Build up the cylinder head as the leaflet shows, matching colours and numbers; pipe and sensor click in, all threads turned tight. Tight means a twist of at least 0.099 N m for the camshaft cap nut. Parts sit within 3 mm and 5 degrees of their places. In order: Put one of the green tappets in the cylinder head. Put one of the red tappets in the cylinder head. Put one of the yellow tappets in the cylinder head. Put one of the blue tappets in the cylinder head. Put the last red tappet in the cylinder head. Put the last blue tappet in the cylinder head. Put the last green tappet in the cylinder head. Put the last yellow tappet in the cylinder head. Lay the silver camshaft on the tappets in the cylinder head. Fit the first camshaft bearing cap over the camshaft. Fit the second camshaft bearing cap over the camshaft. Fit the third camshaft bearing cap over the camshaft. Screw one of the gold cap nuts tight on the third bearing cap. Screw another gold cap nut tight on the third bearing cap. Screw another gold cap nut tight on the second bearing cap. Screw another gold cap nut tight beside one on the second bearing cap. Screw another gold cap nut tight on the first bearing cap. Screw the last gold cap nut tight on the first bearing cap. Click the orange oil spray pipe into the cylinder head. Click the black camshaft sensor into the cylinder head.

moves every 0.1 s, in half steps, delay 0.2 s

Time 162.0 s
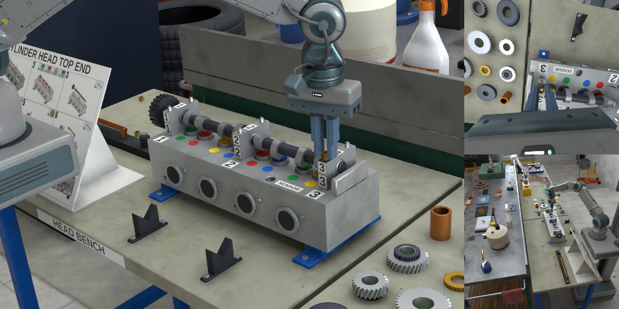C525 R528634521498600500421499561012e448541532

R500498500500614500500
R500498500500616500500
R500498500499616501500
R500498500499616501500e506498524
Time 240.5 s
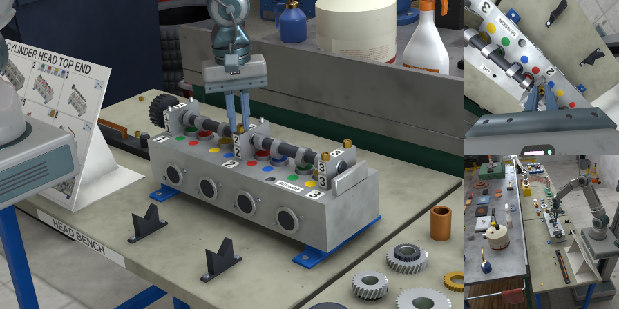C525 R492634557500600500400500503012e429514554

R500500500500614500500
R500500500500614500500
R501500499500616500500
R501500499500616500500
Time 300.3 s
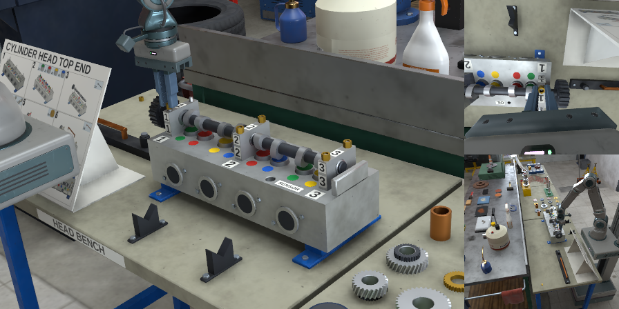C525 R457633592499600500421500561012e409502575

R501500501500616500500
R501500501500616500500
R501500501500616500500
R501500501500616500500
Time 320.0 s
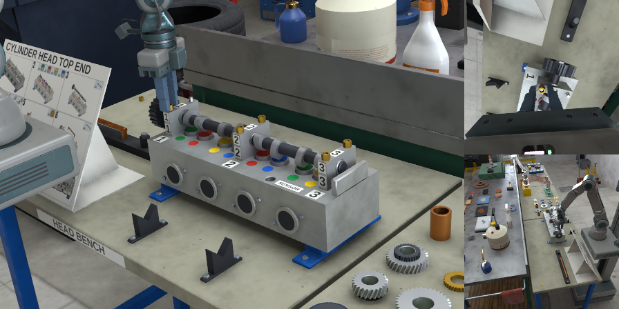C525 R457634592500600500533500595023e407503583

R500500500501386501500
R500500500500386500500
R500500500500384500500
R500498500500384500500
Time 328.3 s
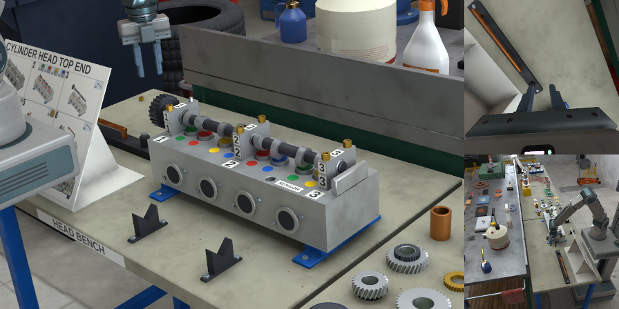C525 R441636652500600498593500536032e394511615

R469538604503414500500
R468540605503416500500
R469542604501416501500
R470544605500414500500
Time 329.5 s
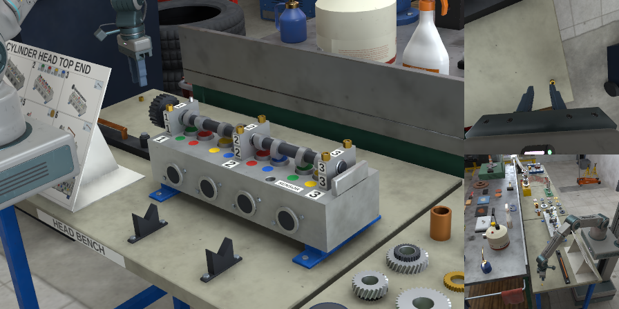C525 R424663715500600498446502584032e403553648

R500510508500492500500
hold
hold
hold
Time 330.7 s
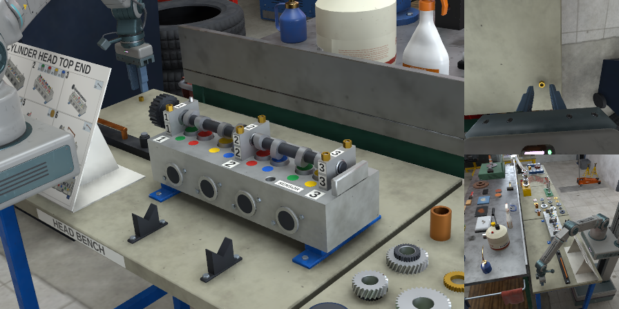C525 R423671723500600499430501571032e403564652

R500514500
hold
R500500500
hold
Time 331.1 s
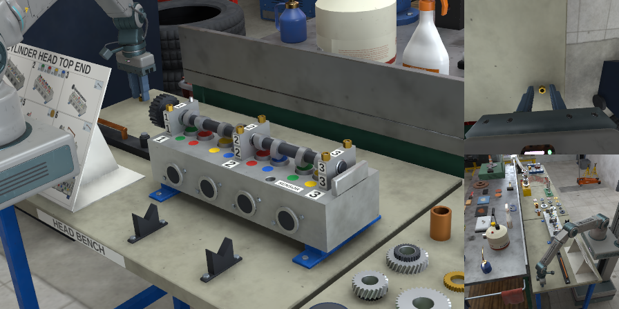C525 R423677722500600500428501570032e404567653

hold
hold
R500500500500500500477
hold
hold
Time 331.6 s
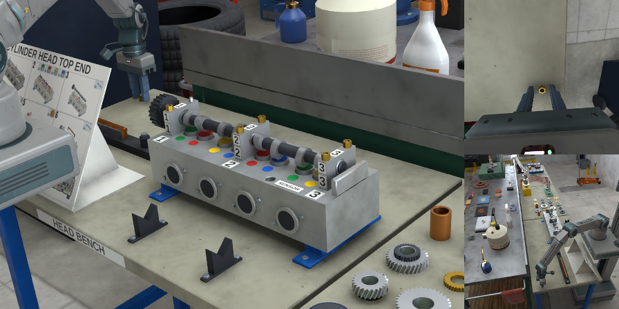C525 R423677722500600500428500570032e404567653

hold
hold
R500500500500500500495
R500500500500500500504
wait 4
R506476486500490500500
R512452469500480500500
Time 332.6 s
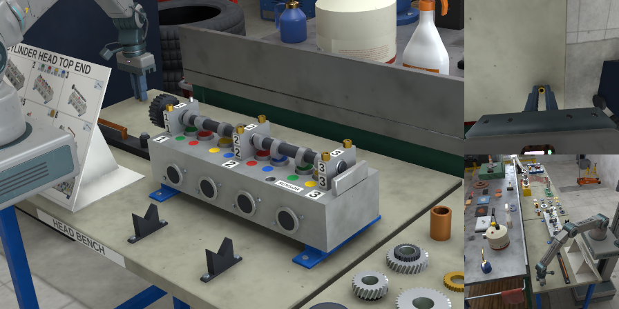C525 R423677723500600500428500570012e404567653

R523436443500464500500
R530440422500450500500
R536444410500442500500
R538448406499438501500
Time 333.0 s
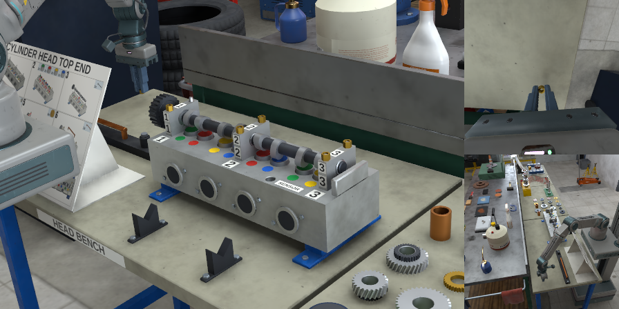C525 R426668714501600500416501555012e406557649

R538452406499438501500e550430428
R539454408497438500500e547436425
R539454405499436499500
R539456405500436500500
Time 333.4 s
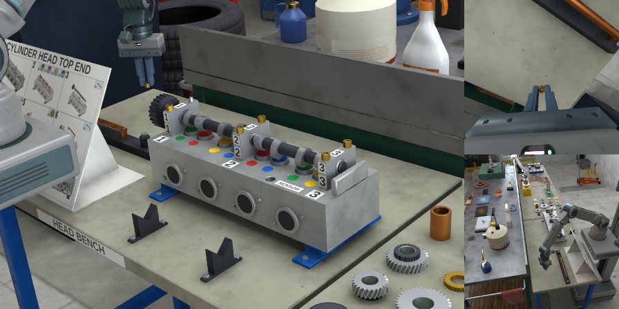C525 R433657695500600500401500514012e415539634

R539458402499436501500
R542460402499436501500
R541460403500436500500
R539462402499436499500
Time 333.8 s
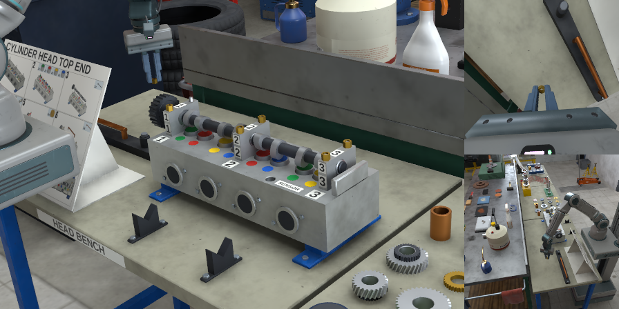C525 R440649677500600500404500473012e423527617

R539462402499436499500
R539464402499434501500
R541466401499434501500
R541466401500434500500
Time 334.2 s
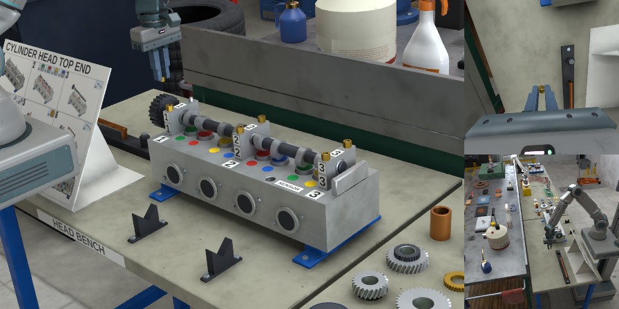C525 R448640654500600500430500429012e427518598

R541466401500434500500
R541470401500434500500
R542472399497434500500
R542474399497432500500
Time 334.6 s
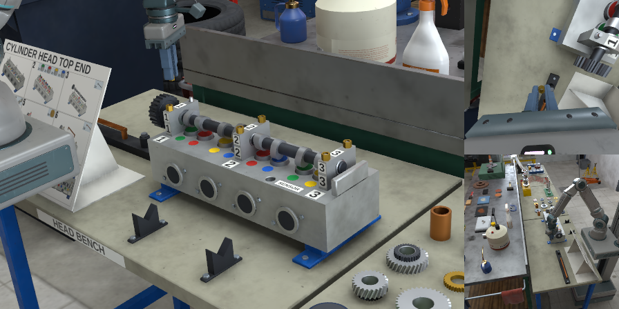C525 R456632633500600500471500404012e427513579

R541480398500432500500
R539488402500436500500
R530506424500450500500
R520520454499468501500
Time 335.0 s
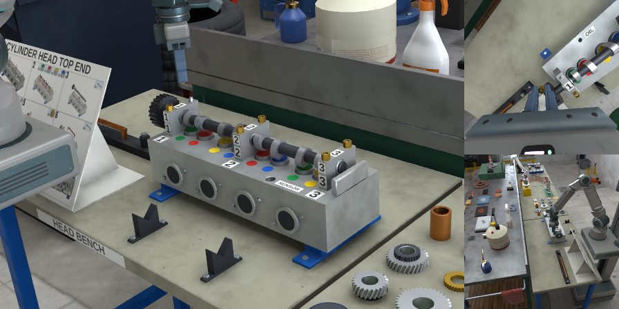C525 R464628611500600500519500402012e425510561

R509520480500484500500
hold
R499500499
hold
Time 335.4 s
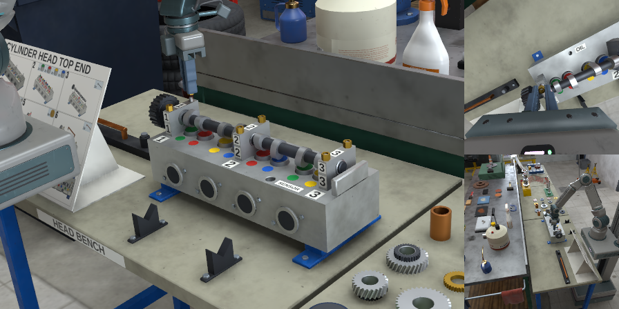C525 R467631602499600500538500408012e426512553

hold
hold
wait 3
R500504500
R500508500499502501500
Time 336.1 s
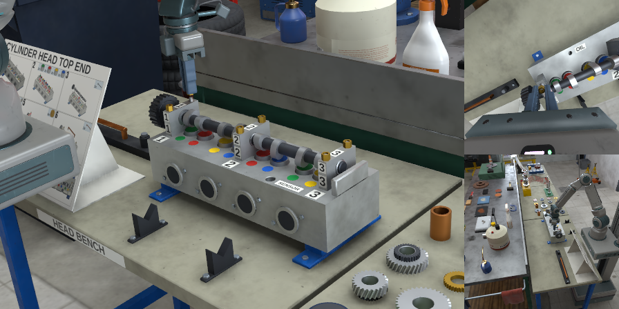C525 R467630602500600500538500408012e426512553

R500510500
R500512500
R500510500
R500508500
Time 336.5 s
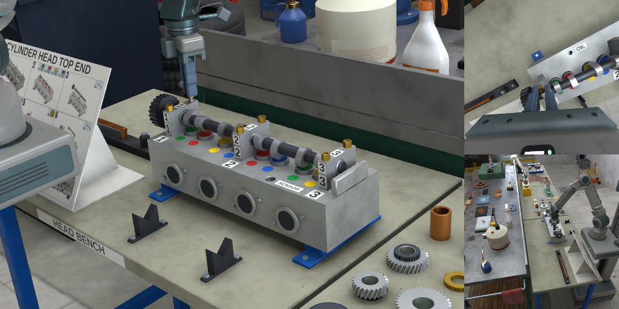C525 R467632602499600499537500407012e427512553

hold
hold
R500504500500546500500
R500504500500592500500
R500504500500614500500
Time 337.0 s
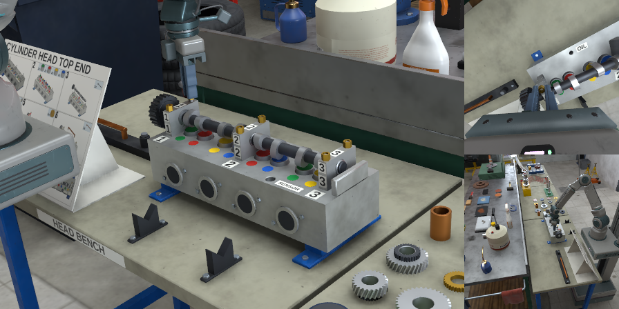C525 R467633602499600499537500407012e428513553

R500504500499616499500
R500504500500618500500
R500504500500618500500
R500504500500618500500
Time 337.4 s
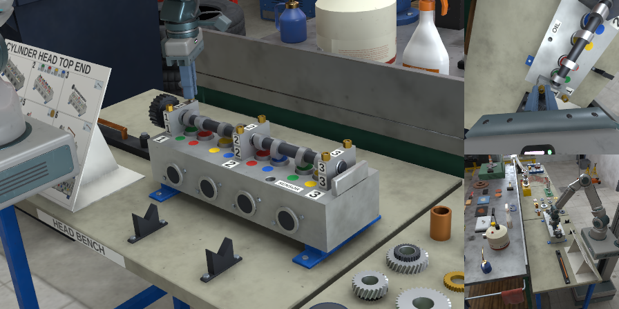C525 R467633602499600500467500406012e425510561

R500504500500618500500e489494529
R499504501499616501500
R501504501500616500500
R501504501500618500500
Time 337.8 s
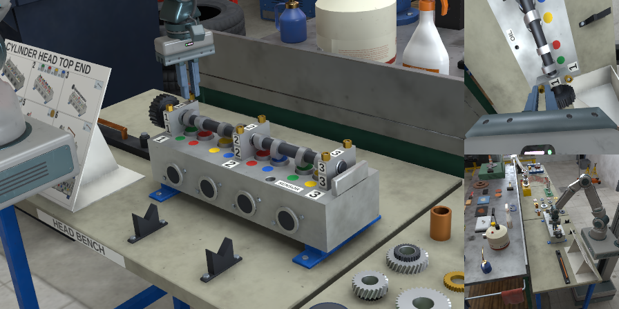C525 R467633602500600500407500462012e421508568

R501502501500618500500
R501502501500618500500
R501502501500618500500
R501502501500616500500
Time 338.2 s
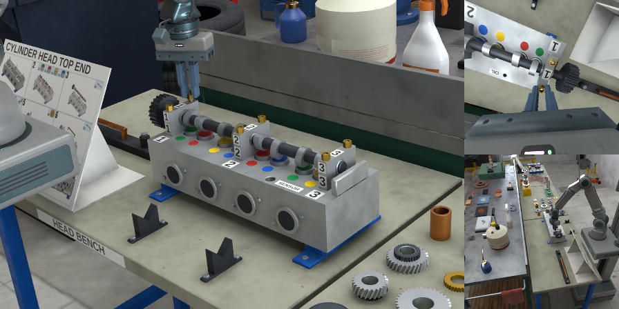C525 R467633602500600500410500543012e419507574

R501502501500616500500
R501502501500618500500
R501502501500618500500
R501502501501618499500
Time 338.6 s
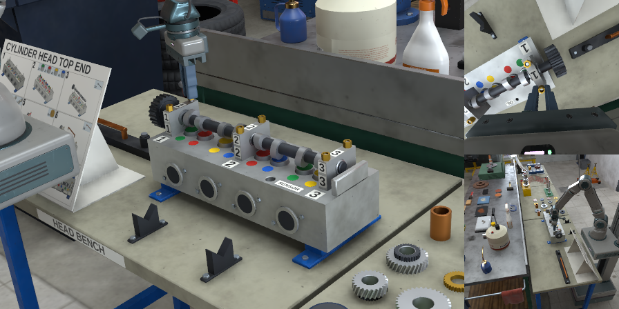C525 R468633602500600500462500592012e416506580

R501502501501618499500
R500502500500618500500
R500502500500616500500
R500502500500616500500
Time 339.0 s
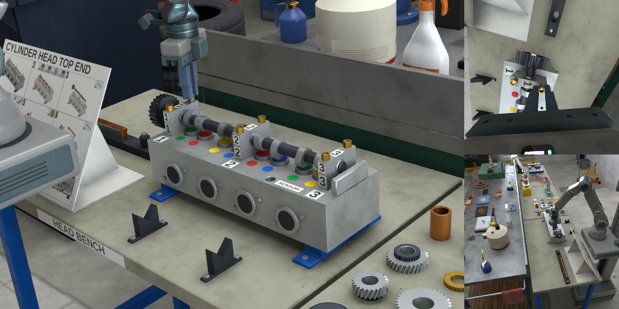C525 R468633602500600500553500585012e414506586

R500502500500618500500e492504524
R500502500500618500500
R500502500500616500500
R500502500500616500500
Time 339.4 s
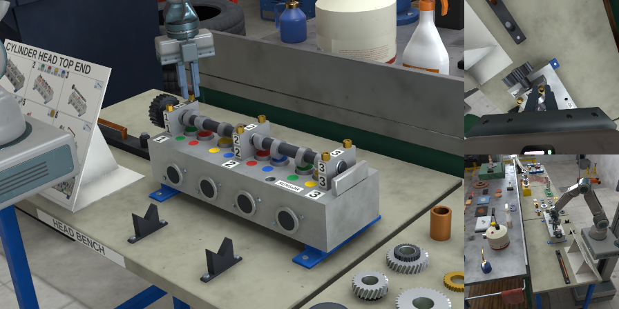C525 R468633602500600499596500528012e412507592

R500502500500616500500
R500502500500618500500
R500502500500610500500
R500502500500570500500
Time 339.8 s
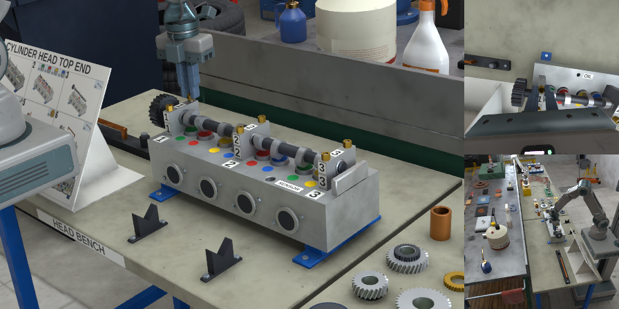C525 R468633602500600499579500439012e410508598

hold
R500502500500504500500
hold
R500502500500500500511
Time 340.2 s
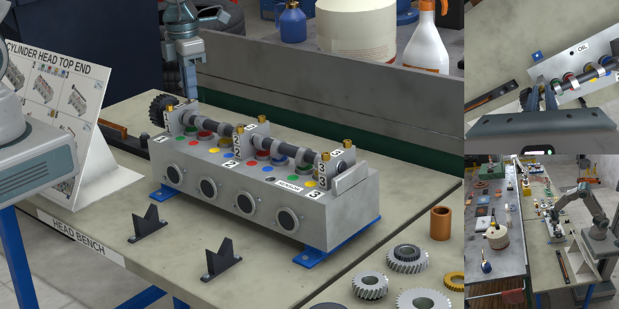C525 R468633602500600500538500408012e408509603

hold
hold
hold
R500498500500492500500
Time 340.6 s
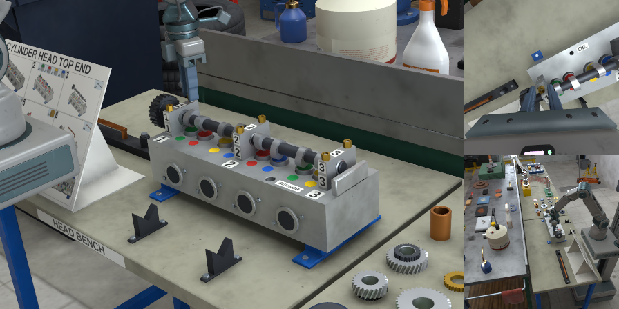C525 R468633602500600500538500407023e408510603

R500500500500454500500
R500500500500412500500
R500500500500388500500
R501498499500384500500
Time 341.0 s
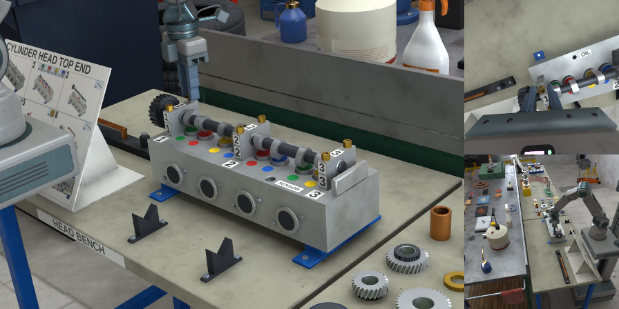C525 R468633602500600499549500413023e408509602

R500500500500384500500
R500500500500384500500
R500500500500384500500
R500498500500384500500
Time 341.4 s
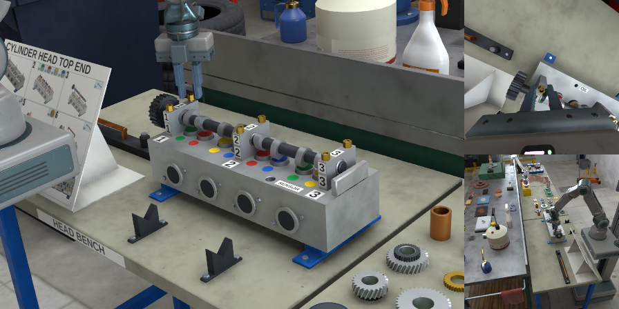C525 R468633602500600499599500487023e411508596

R500500500500386500500
R500500500500386500500
R500500500500384500500e515498464
R500500500500384500500
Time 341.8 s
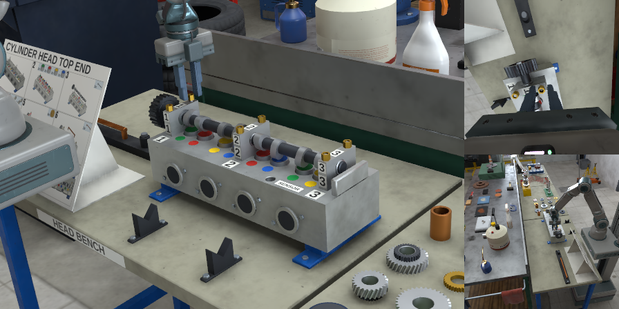C525 R468633602501600499576500565023e413506590

R500500500501384501500
R500500500500384500500
R500500500500384500500
R500500500500386500500
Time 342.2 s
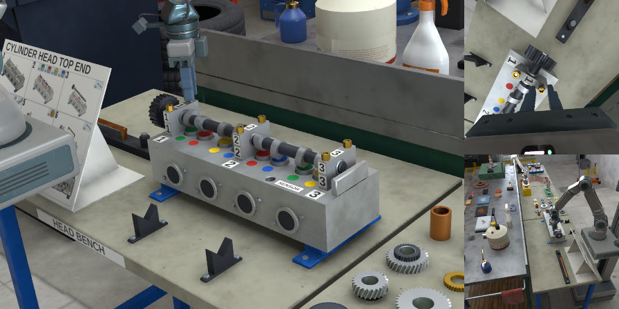C525 R468633602500600500502500600023e415506582

R500500500500386500500
R500500500500384500500
R500500500500384500500
R500500500500384500500
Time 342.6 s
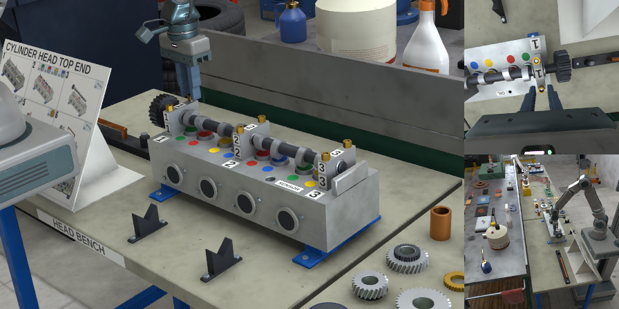C525 R468633602500600500427500569023e418506577

R500500500500384500500
R500500500500384500500
R500500500500386500500
R500500500500386500500
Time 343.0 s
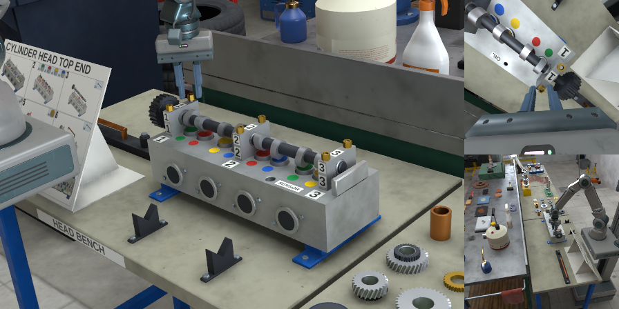C525 R467633602499600500400499492023e420507571

R499500499500384500500e519510462
R499500499500384500500
R500500500500386500500
R500500500500386500500
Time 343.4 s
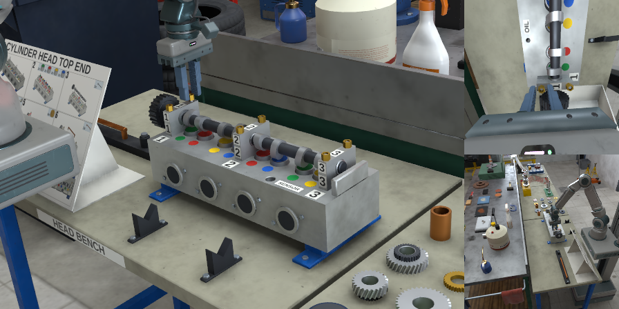C525 R467633602499600500440499420023e424509564

R500500500500384500500
R500500500500392500500
R500500500500432500500
R500500500500474500500
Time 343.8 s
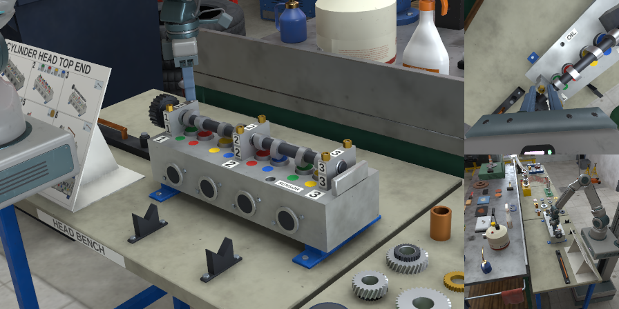C525 R467633602499600499518499402023e427512556

hold
hold
hold
hold
R499502501
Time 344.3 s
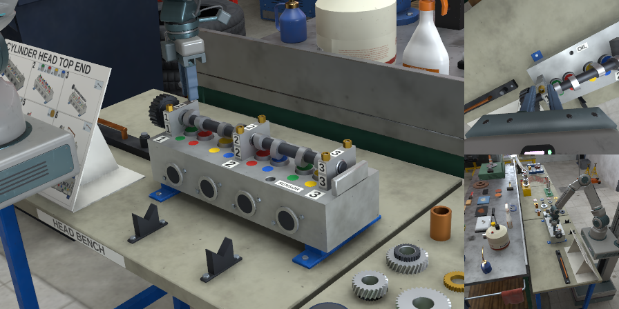C525 R467633602499600499538499407023e429513554

hold
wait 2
R500500500500500500486
hold
R499500501
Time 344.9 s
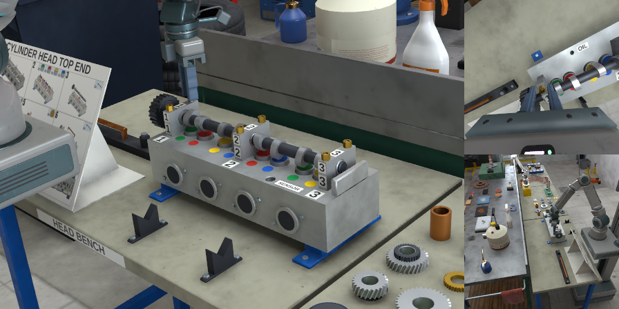C525 R467634603499600499538499407023e429513554

R499500501500500500495
hold
R499500501500500500504
R499500501500524500500
R499500501500568500500
R500500500500602500500
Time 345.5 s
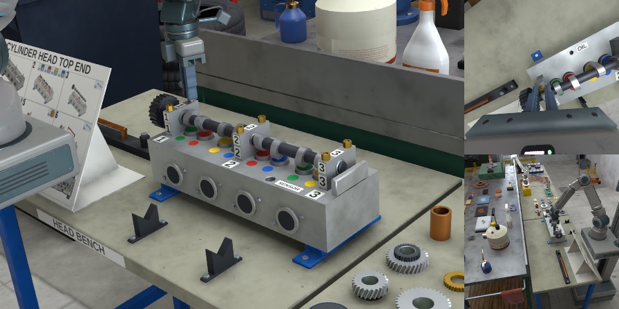C525 R467634602499600499538499407012e429513554

R500500500501614499500
R500500500500616497500
R500500500499616499500
R500500500500616500500
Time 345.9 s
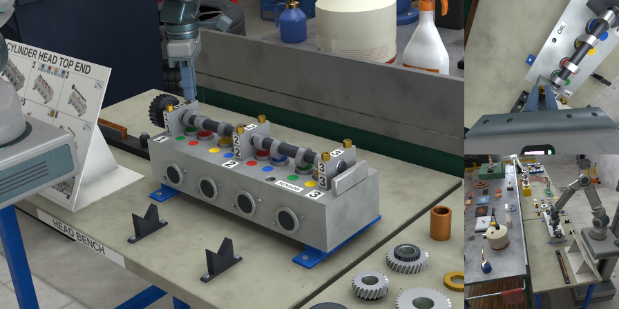C525 R467634602499600500476499403012e426510560

R499498499500616500500
R499498499500616500500
R499498499500616500500
R499498499500616500500
